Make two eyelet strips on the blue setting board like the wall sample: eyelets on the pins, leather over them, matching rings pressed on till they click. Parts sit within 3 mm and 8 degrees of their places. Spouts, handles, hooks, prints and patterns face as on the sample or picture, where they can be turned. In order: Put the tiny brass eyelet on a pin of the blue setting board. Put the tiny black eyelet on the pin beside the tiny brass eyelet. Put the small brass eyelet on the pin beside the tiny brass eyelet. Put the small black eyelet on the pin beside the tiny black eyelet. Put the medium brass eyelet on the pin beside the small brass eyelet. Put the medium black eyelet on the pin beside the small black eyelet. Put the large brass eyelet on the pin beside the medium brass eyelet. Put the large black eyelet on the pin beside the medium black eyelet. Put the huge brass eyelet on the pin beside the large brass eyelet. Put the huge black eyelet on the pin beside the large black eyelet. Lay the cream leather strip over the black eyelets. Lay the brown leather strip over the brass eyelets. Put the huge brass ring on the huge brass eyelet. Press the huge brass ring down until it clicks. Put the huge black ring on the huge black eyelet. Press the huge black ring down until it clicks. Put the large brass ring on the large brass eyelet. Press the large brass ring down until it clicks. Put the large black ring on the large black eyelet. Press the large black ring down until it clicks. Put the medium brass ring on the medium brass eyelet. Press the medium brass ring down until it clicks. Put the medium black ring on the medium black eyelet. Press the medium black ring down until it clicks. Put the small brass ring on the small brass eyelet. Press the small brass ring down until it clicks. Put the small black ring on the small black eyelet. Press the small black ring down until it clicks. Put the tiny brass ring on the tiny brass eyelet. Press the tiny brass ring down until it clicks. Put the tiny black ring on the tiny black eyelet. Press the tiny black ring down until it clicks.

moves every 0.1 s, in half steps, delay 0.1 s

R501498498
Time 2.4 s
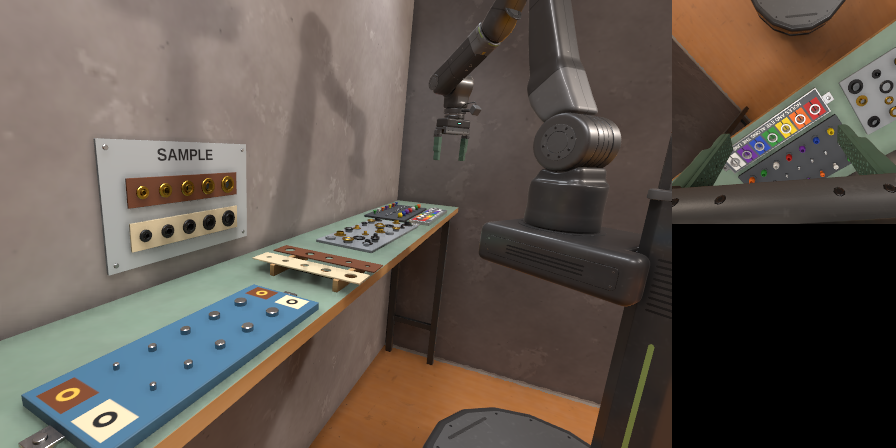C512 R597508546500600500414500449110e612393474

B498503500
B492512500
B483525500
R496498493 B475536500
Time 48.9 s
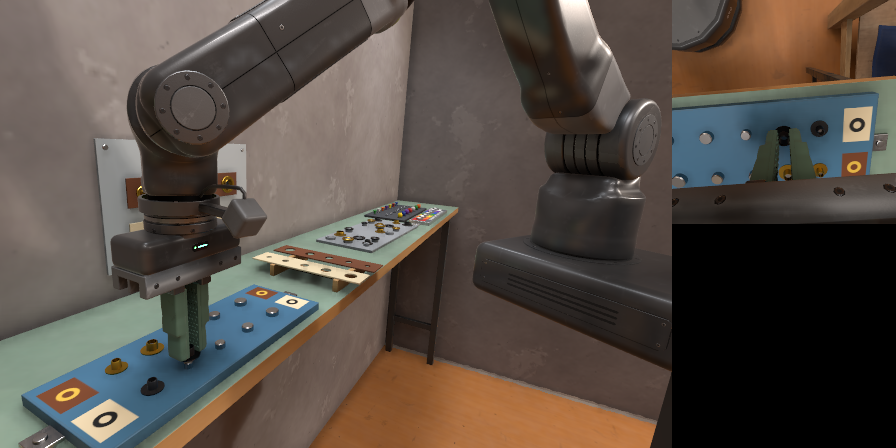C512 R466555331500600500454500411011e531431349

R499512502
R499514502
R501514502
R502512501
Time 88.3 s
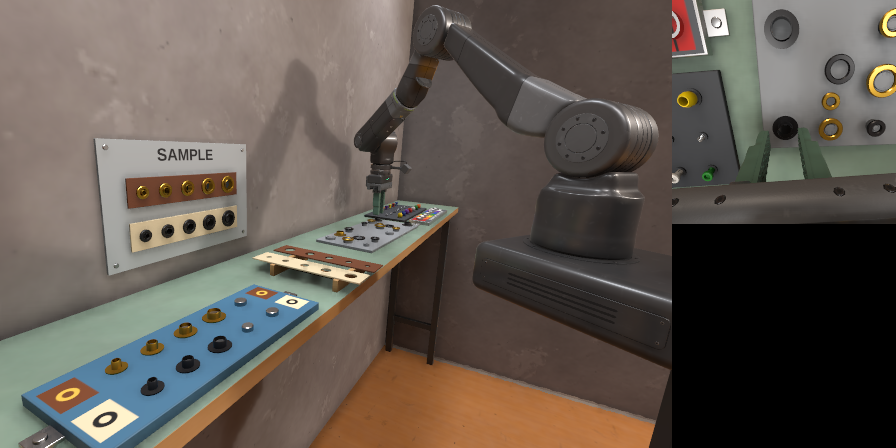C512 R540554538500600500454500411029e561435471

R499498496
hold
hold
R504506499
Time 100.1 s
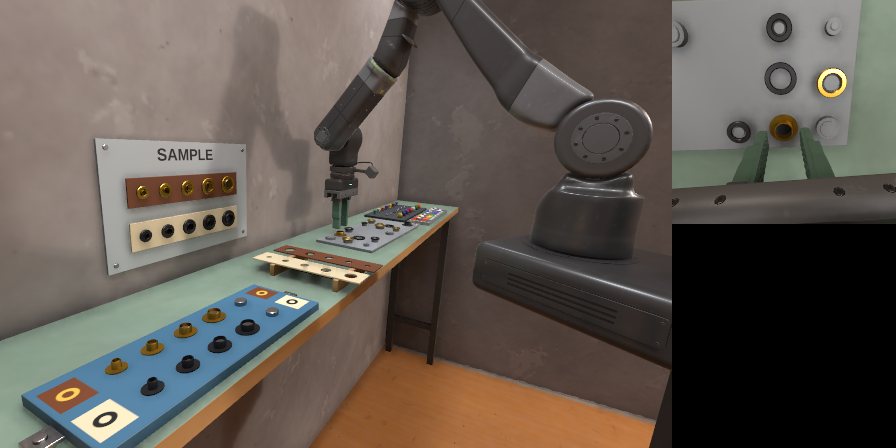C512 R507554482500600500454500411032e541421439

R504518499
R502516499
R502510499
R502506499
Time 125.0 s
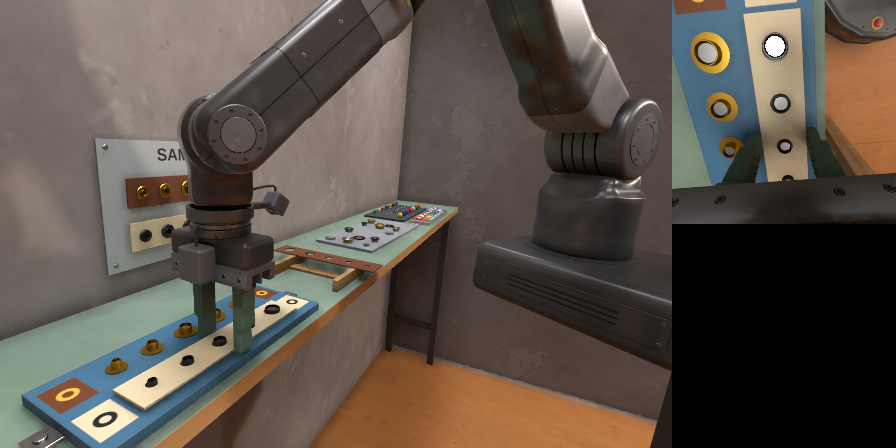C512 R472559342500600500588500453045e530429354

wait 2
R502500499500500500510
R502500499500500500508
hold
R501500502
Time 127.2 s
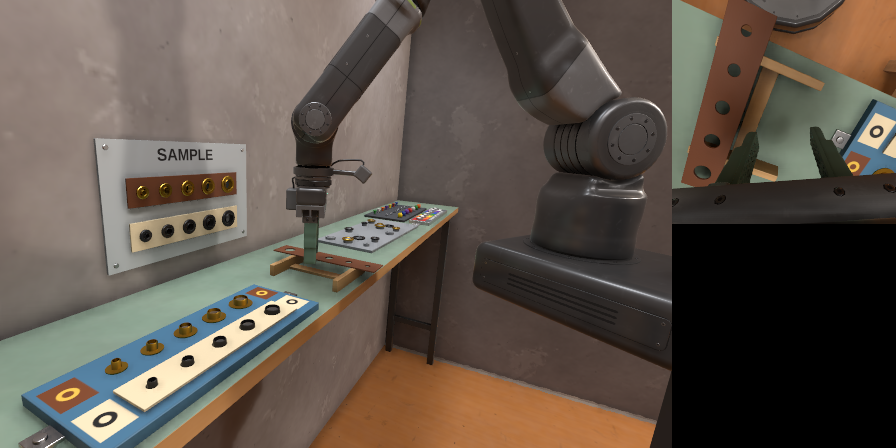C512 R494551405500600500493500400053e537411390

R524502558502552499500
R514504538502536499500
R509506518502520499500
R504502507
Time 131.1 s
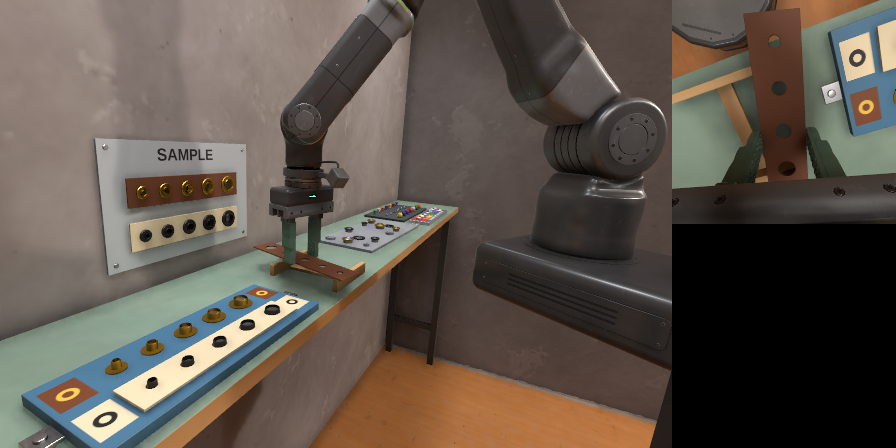C512 R487551398500600501429501429045e535414386

R444500399498566501500
R444498399501566502500
R444498401501566502500
R447500402498566501500
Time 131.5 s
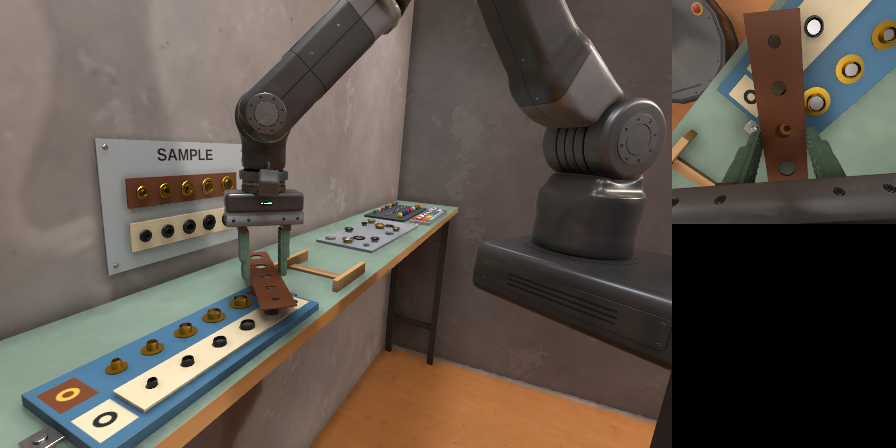C512 R475551376500600501404501471045e531419373

R448500406498566501500
R453502417501566502500
R463506433501562502500
R475510453498552501500
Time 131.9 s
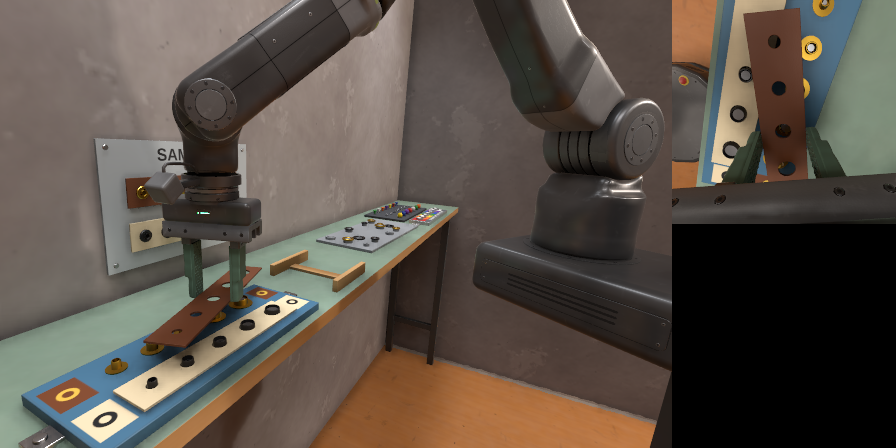C512 R464552356501600501402500519045e528427363

R487516476498536501500
R496514493500520500500
R500506500501508502500
hold
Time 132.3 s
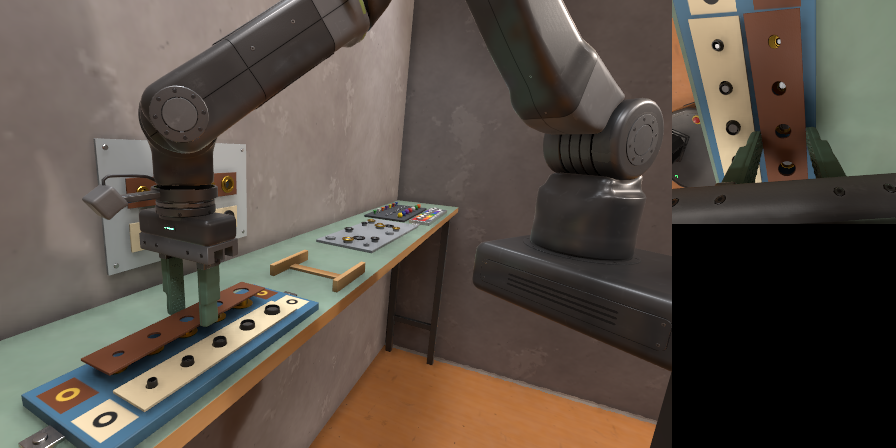C512 R460555349501600500411500546045e526431359

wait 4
R501498502
hold
R501498502
hold
hold
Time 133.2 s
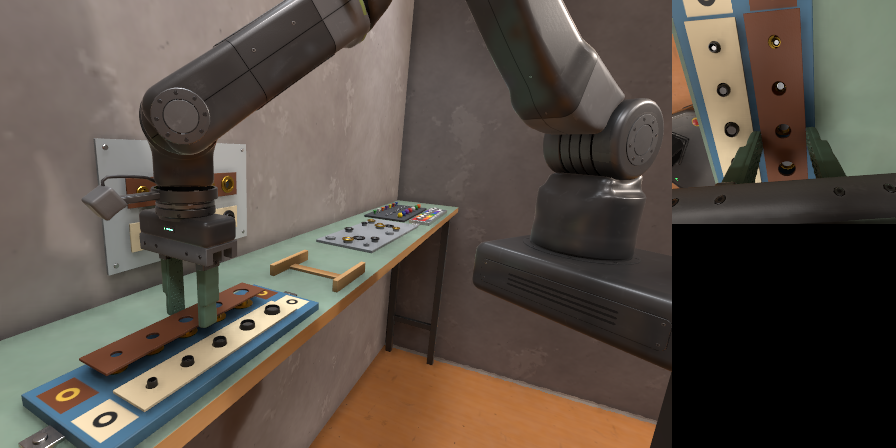C512 R460555349500600501411500546045e526431359

R501502502
R501504502500502500500
R501508502
R500512500
R500512500
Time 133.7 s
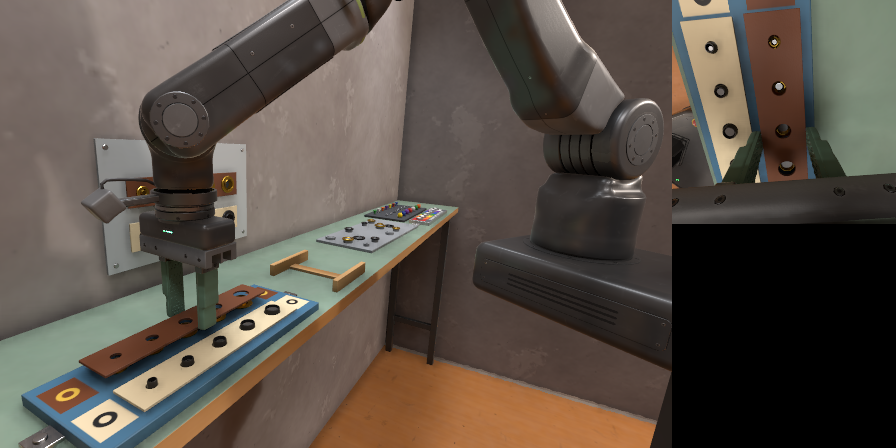C512 R460556349500600501412500547045e525432359

R502510501
R502506501
hold
hold
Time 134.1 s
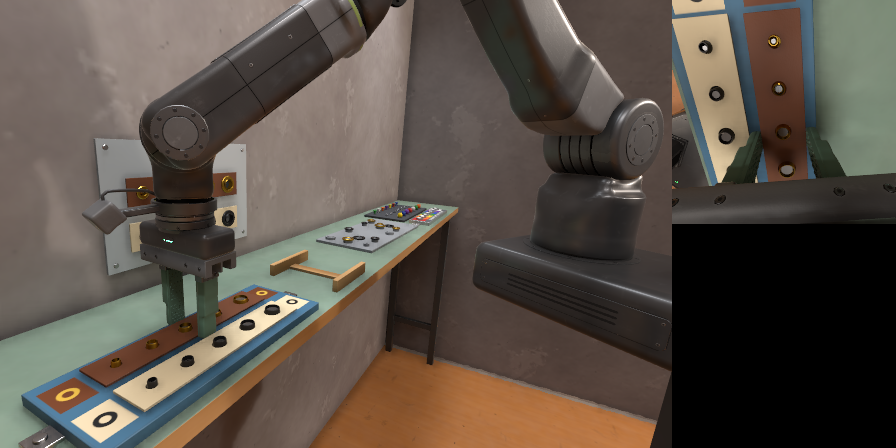C512 R460559349500600500412500547045e524434359

R501500502500500500510
R501500502500500500503
R501498502
R502486501
R505470505
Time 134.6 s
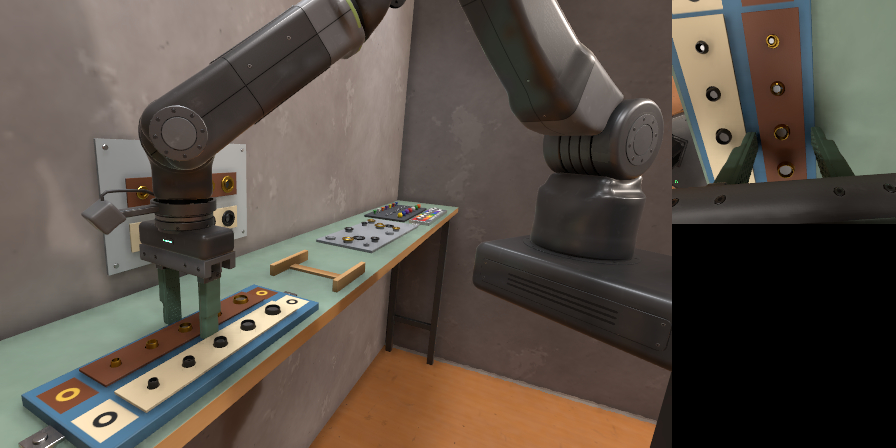C512 R459558350500600500412500547055e524434359

R516458527500494500500
R530458556500488500500
R544470586500484500500
R553484604500480500500
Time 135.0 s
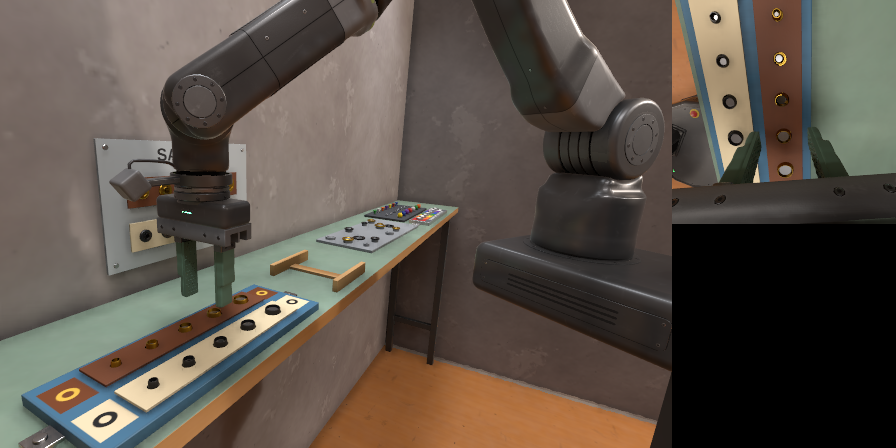C512 R464550357500600500409499542048e528427363

R555494612500474500500
R555498613500468500500
R557500613499466498500
R557500613499464498500
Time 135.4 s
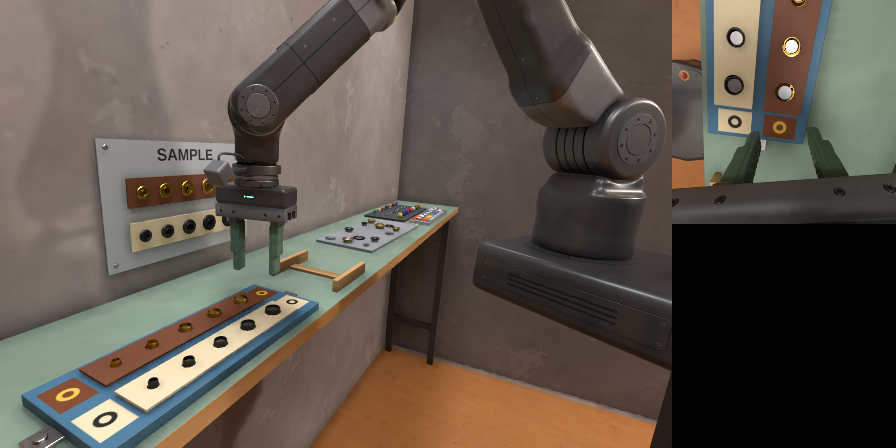C512 R475550381500600500403500522048e532418375

R557498611500464500500
R557498611502464499500
R557498613502464499500
R557498613502464499500
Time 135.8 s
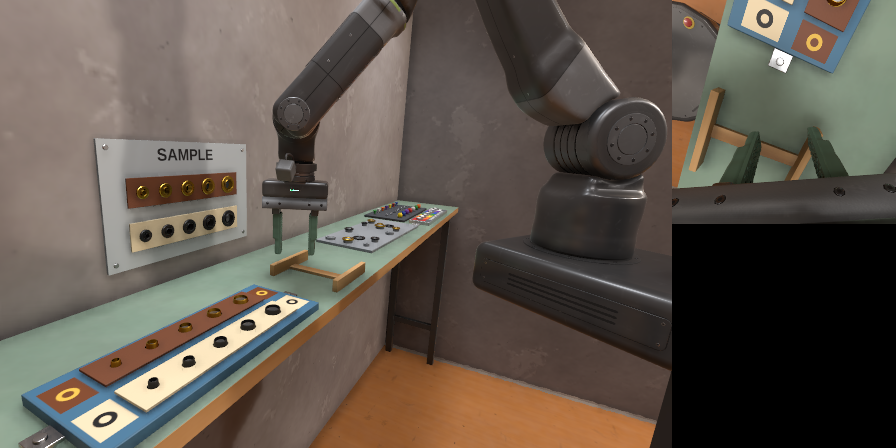C512 R487549405500600500400500496048e535413389

R557498613500464500500
R557500611500464500500
R557500611502464499500
R557498611502464499500
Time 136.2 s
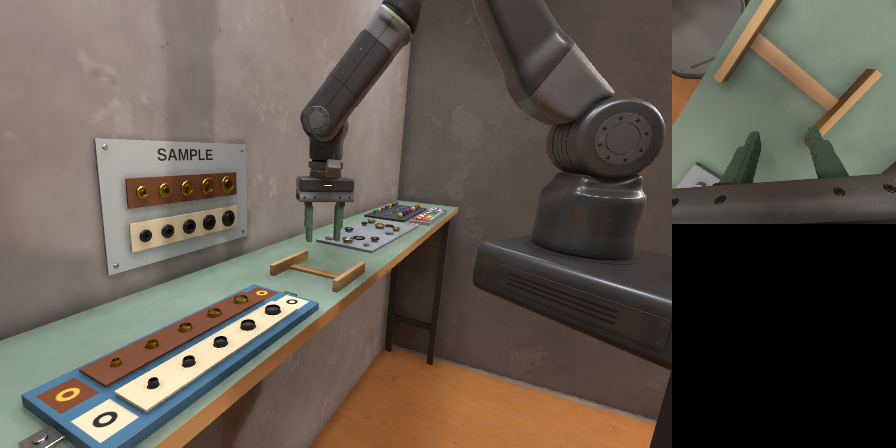C512 R499550430500600499405500470048e539411404

R557498611502464499500
R557498611500464500500
R557498611500464500500
R557498613502464499500
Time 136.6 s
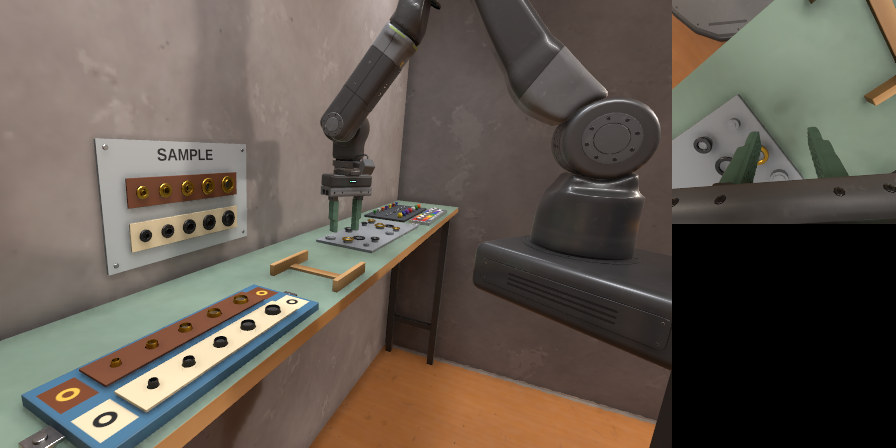C512 R511549454500600499416499446048e544410419

R557498613502464499500
R557498611502464499500
R557498611502464499500
R557500611502466499500
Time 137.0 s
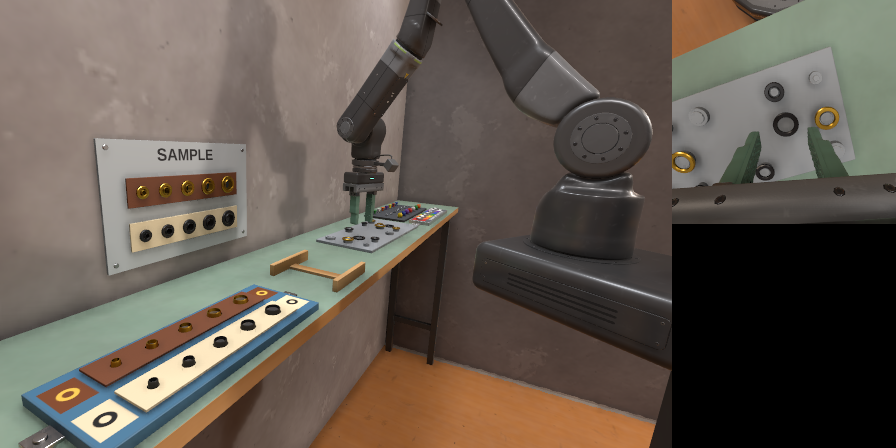C512 R523549478500600500433500426048e550412435

R556500609500470500500
R553500604500476500500
R547506591502482499500
R538514571502486499500
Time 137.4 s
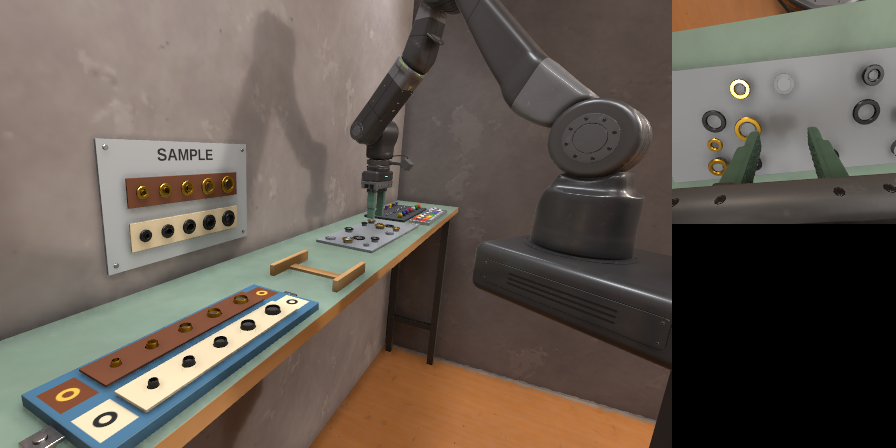C512 R534550501500600499450499414048e557416449

R522522542
R509522516
R502514501
hold
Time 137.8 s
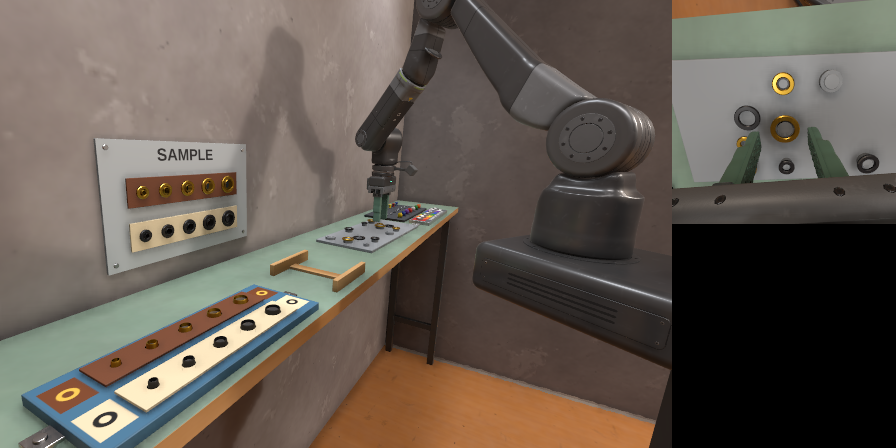C512 R538554509500600500454500411048e558421457

hold
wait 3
R499498498
R499498496
hold
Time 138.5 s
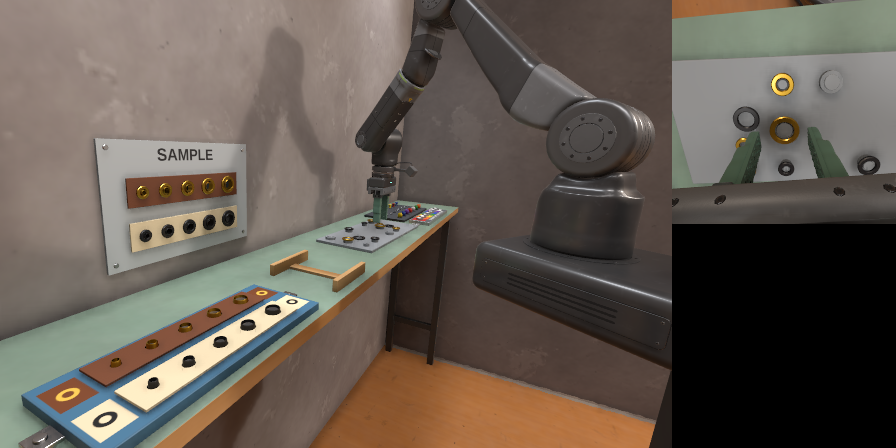C512 R538554509500600500454500411048e558422457

hold
hold
R502506499
R504512499
R504514499
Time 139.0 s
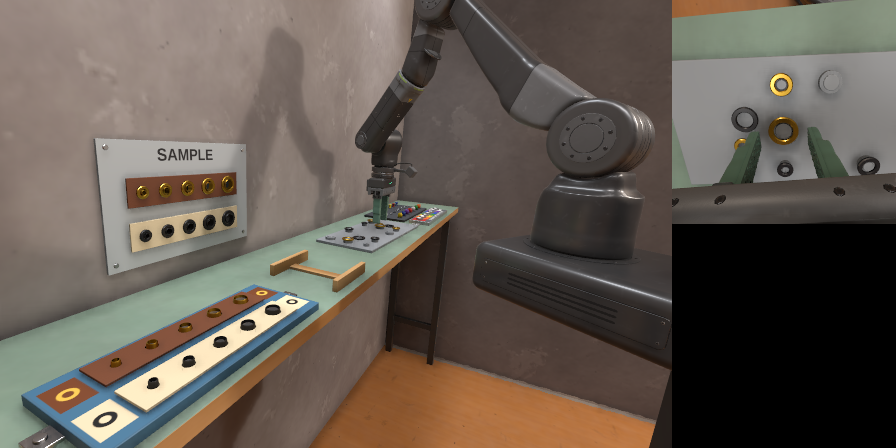C512 R538555509500600500454500411048e558422457

R504512499
R501510498
R501506498
hold
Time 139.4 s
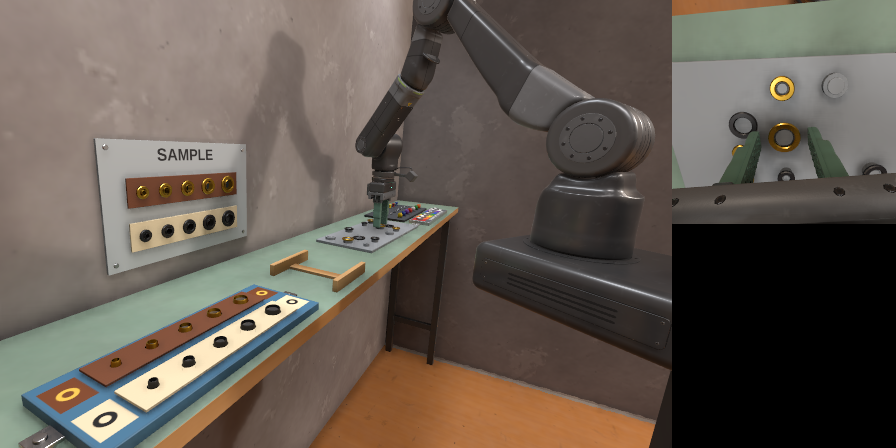C512 R538558509500600500454500411048e557424458

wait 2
R500498500500500500460
R500498500500500500460
R502500499500500500460
R501500498
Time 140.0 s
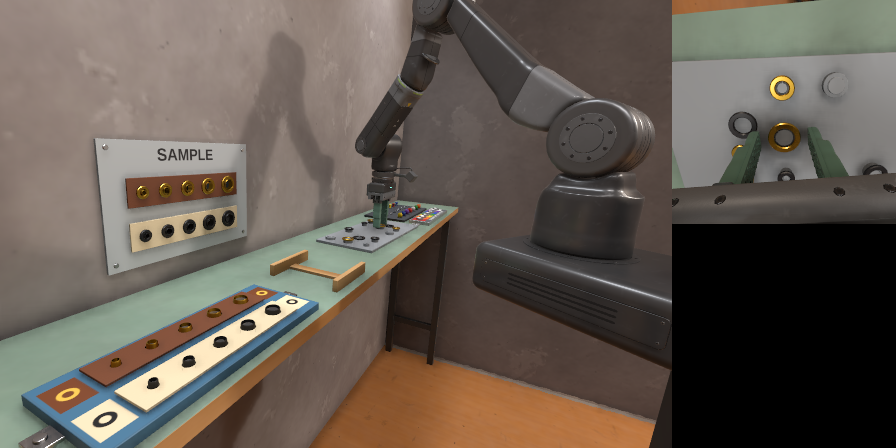C512 R538558509500600500454500411048e557424458

R501498498500500500464
hold
R502490499
R499476498
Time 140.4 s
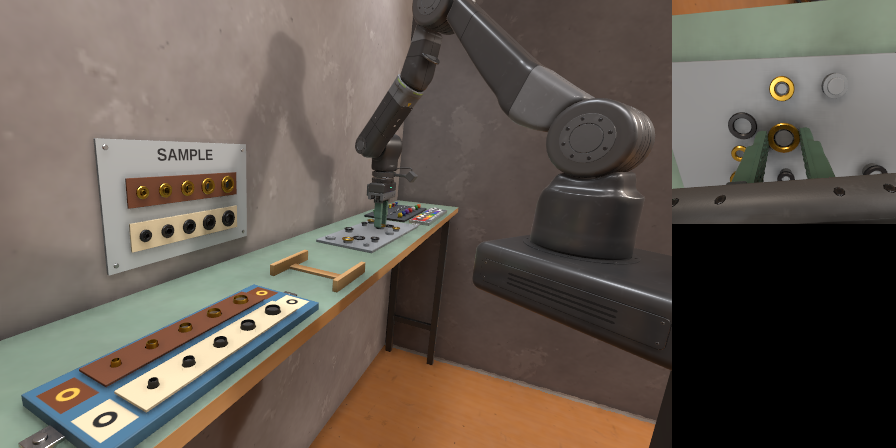C512 R538558509500600500454500411033e557424458

R493464481
R479456454
R465464423
R452480399
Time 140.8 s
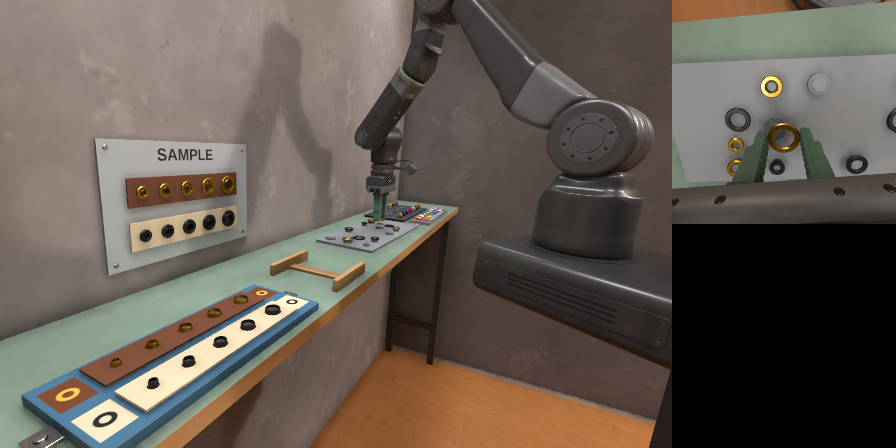C512 R536552504500600500454500411033e558419453

R445494387
R444498385
R446500384
R446498384
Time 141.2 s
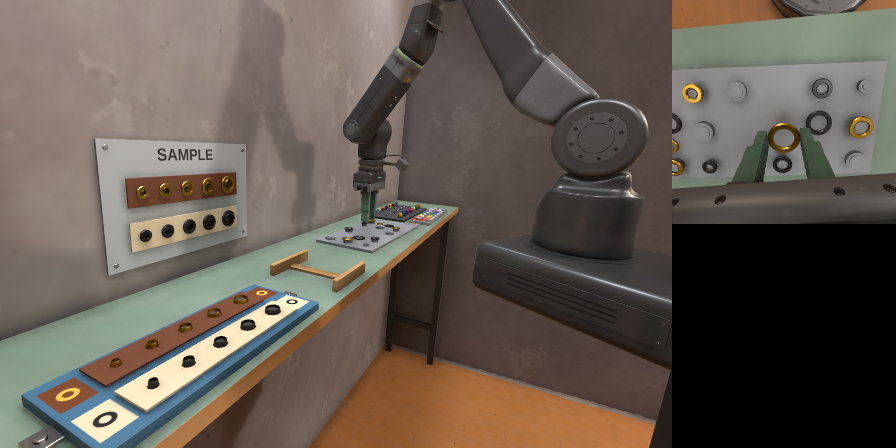C512 R525549482501600500454501411033e552413439

R445498382
R445498382
R444500385
R445500387
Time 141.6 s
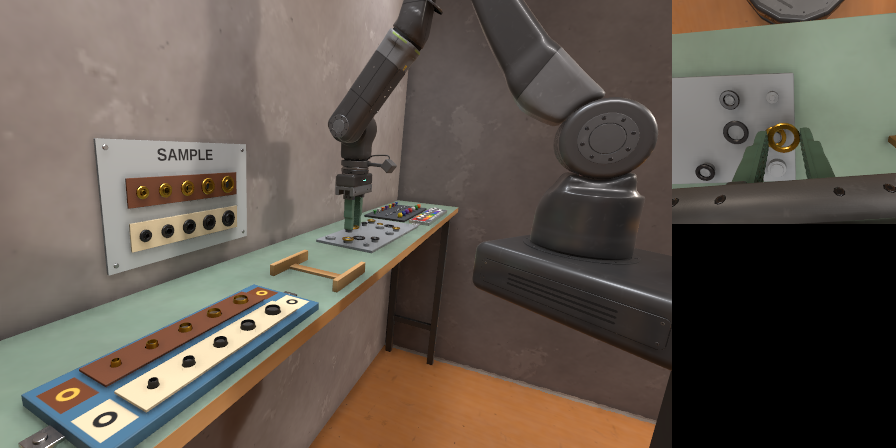C512 R513549456501600500454501411033e545410423

R446498384
R446498384
R446498384
R444500385
